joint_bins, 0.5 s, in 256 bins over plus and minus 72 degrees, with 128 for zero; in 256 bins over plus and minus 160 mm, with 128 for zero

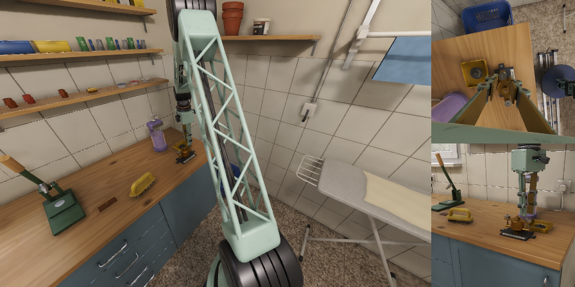R joints 30 39 97 0 44 -102, 726 -401 126, -1 0 -100, -95 31 1, 33. Torso joints 147. Base. Camera 35 142 713, 51 -63 -58, -78 -63 0

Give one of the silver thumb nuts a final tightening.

129 131 127 128 127 57 48 128 128 128 128
